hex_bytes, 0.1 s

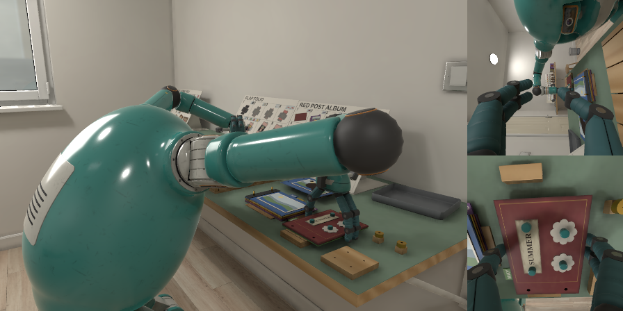R 236 357 766, 0 100 1, 53 1 -85, 120, tips 0 -69 145, 12 67 147, -12 68 147. L 17 204 1164, 1 -3 -100, 9 100 -3, 39, tips 0 29 146, 12 -28 146, -12 -28 147. Base. Camera 378, 0 24 97, 100 0 0

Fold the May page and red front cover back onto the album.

80080080080080080016280080381980081580C80081880C800800800800800800B11800800800800800800800800800800800800
